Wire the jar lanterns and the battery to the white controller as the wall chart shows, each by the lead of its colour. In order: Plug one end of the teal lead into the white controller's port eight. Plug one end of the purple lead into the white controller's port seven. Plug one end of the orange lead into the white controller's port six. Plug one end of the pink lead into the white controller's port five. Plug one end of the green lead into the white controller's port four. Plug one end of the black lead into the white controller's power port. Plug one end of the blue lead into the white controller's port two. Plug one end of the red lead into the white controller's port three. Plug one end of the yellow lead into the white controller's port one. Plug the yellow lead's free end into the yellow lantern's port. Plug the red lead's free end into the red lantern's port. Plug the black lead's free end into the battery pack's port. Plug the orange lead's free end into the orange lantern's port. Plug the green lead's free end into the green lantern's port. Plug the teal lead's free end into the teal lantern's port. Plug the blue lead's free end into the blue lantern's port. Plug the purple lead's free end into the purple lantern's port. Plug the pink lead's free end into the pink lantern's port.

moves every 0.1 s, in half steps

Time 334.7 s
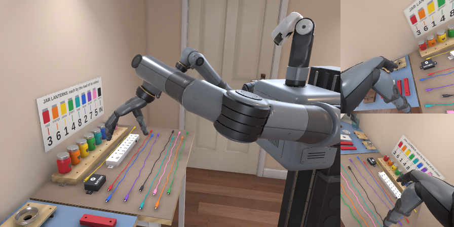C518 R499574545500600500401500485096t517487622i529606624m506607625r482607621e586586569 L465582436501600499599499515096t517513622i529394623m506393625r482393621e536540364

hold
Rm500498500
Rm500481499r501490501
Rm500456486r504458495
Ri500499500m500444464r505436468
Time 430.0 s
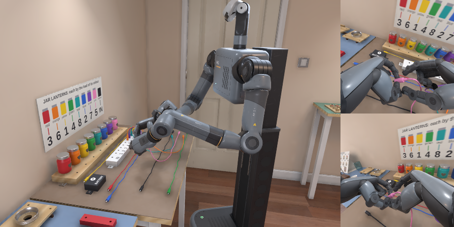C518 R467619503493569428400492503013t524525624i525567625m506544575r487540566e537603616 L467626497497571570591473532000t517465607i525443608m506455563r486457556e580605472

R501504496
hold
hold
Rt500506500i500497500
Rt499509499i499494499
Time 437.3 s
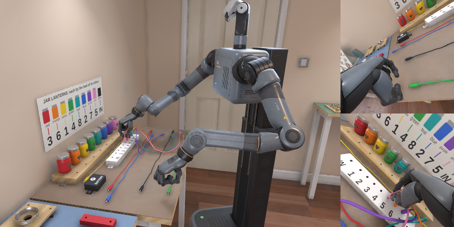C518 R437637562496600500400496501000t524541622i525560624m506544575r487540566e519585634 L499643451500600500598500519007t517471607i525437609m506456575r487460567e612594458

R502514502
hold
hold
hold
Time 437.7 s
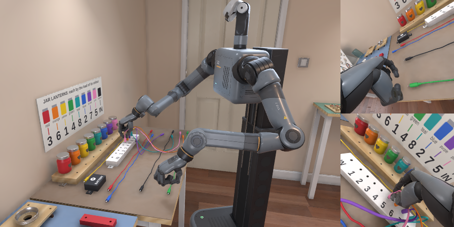C518 R437638562496600500400496501000t524542622i525560624m506544575r487540566e520586634 L499643451500600500598500519007t517471607i525437609m506456575r487460567e612594458

R502512502
R501514504
R501518504
R501522504e498500500
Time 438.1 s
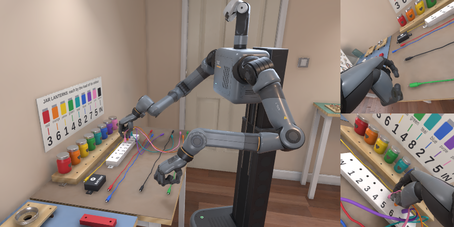C518 R437638563495600500400495501000t524542622i525561624m506544575r487540566e520586634 L499642451500600500598500519007t517471607i525437609m506456575r487460567e612594459

R502526502
R500528502
hold
R501520504
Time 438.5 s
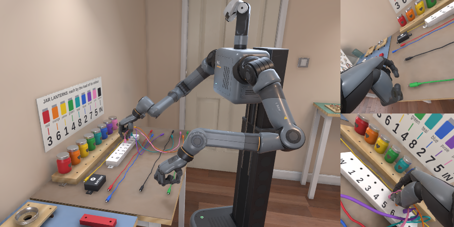C518 R437639562495600500400495501000t524542622i525561623m506544575r487540566e520586634 L499642451500600500598500519007t517471607i525437609m506456575r487460567e612594458

R501510504
R501500504
R499498504
hold
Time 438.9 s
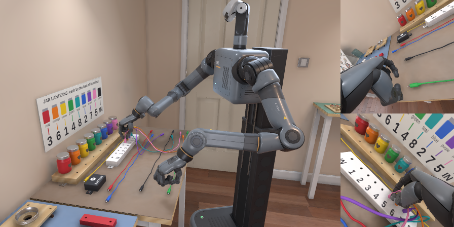C518 R437639563496600500400496501000t525542622i525561624m506544575r487540566e520586635 L499643451500600501598499519007t517471607i525437609m506456575r487460567e612594458

hold
Rt499493501i500503500
Rt501494501
Rt503494500
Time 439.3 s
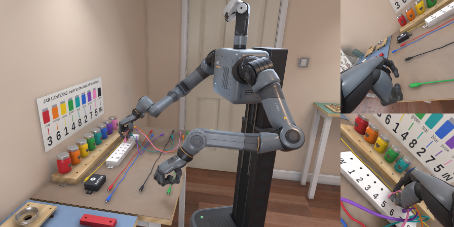C518 R437639563496600500400496501000t524538622i525562624m506544575r487540566e520586635 L499643451500600500598500519007t517471607i525437609m506456575r487460567e612594458

Rt502494500i500503500
Rt500493501i500503500
Rt497491501i500503500
Rt498492501i500502501
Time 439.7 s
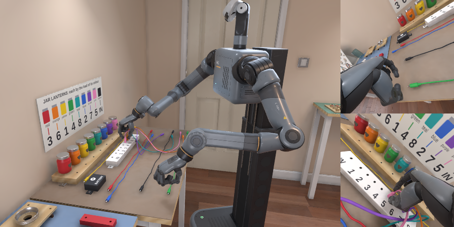C518 R437639563496600500400496501008t526531623i525566624m506544575r487540566e520586635 L499643451500600500598500519007t517471607i525437609m506456575r487460567e612594458

Ri500500501
hold
Ri500500501
hold
hold
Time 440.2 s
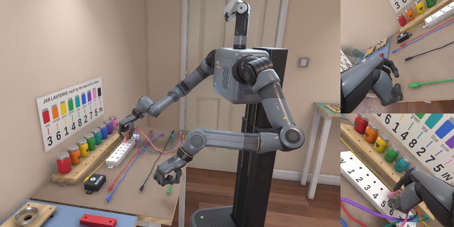C518 R437639563496600500400496501013t524525623i525567625m506544575r487540566e520586635 L499643451500600500598500519007t517471607i525437609m506456575r487460567e612594458

R500484500i500500499 L501518508
R500466500 L504536517500498502500
R500446500 L505544519
R500436500 L505544519
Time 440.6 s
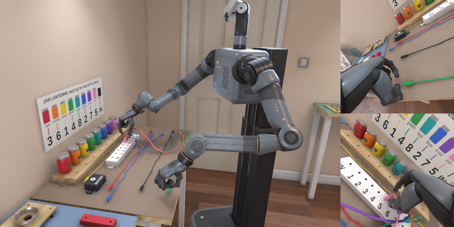C518 R437630563496600500400496501013t524525623i525567624m506544575r487540566e519584636 L499650454500600500598500520007t517471607i525437609m506456575r487460567e613596462

R500436500e487480508 L502536512
R500450500e487480508 L501530506498498500500
R500470500 L500520500
L500516500500500500500
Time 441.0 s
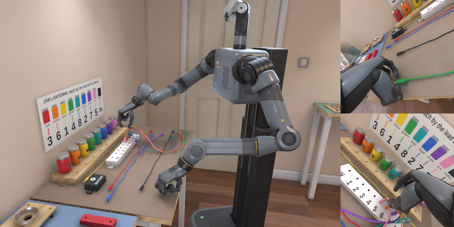C518 R437622563496600500400496501013t524525623i525567624m506544575r487540566e517581637 L500656455500600500598500521007t517471607i525437609m506456575r487460567e612598465

L500512500
L500512500
L500508500
L500506500
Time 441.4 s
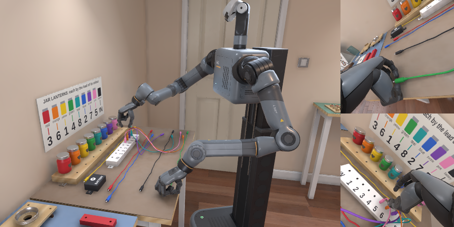C518 R437622563496600500400496501013t524525623i525567624m506544575r487540566e516581637 L500657455499600500598501520007t517471607i525438609m506456575r487460567e612598465

Li500499500
Lt500500501
hold
R498500500 Li500499501
Li500499501
L500506500t501500502
hold
R498500500
Li500499501
Lt501501502
R498502500
hold
L502506500t500496500i499505500
L502504500
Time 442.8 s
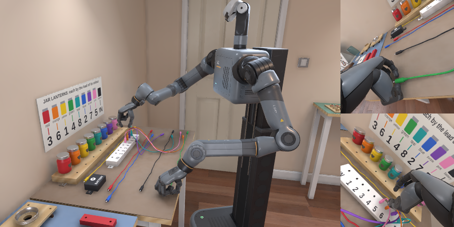C518 R437622563496600500400496501013t524525623i525567624m506544575r487540566e516581637 L500657455499600500598501520006t517470608i525437609m506456575r487460567e612598465

L500502500i500506500
Lt500498500i500505500
Lt500503500i500501500
Lt500500499i500502498r500500499
